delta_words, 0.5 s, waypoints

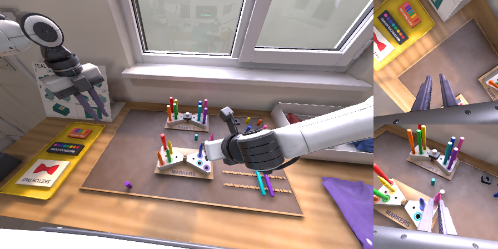R 93 403 267, -14 81 57, 97 1 24, 12. L -322 318 343, 0 100 0, 58 -1 81, 21. Base. Camera 528, 0 73 68, 100 0 0

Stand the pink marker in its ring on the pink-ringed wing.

R left 5 down 4 away 4 tipaway 1 close 12 L right 0 B500500500
